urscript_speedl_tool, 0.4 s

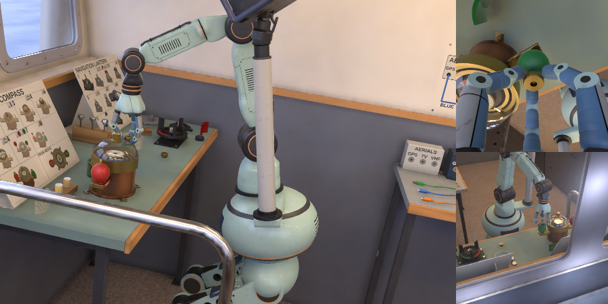R -247 564 1678, 2 100 0, 94 -2 35, 27, tips 0 -19 147, 20 12 146, -19 11 146. Base. Camera 705, 5 32 95, 99 -14 0

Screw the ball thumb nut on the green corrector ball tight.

speedl(in_tool([0.000, 0.003, 0.001, 0.00, 0.01, -0.47]), a=5)
rq_move(193)
set_thumb([0.000, -0.015, 0.000])
set_index([0.004, 0.001, 0.000])
set_middle([-0.008, 0.003, 0.001])
set_base([0.000, 0.000, 0.000])
